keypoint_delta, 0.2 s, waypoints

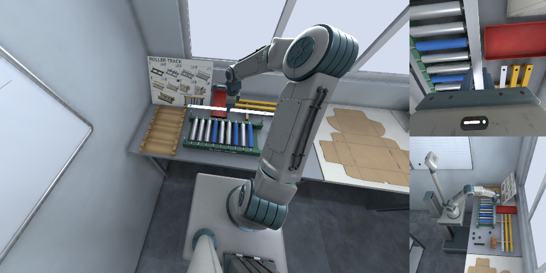R 137 591 552, 0 100 0, 14 0 99, 21. Base. Camera 732, 0 85 52, 100 0 0

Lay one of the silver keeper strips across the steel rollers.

R500506500503500521497500479 B500500500
